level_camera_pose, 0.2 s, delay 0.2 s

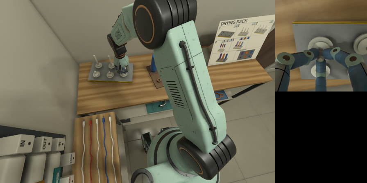R -99 624 458, 0 100 0, -85 0 53, 7, tips 0 -12 146, 9 5 146, -10 5 145. Base. Head -14 64. Camera 1507, 0 90 44, 100 0 0
R475656365500600500415500553007t500500500i500500500m500500500 B500500500 E500500

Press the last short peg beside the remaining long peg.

R475658364500600500415500553008t500518489i479486484m522486484
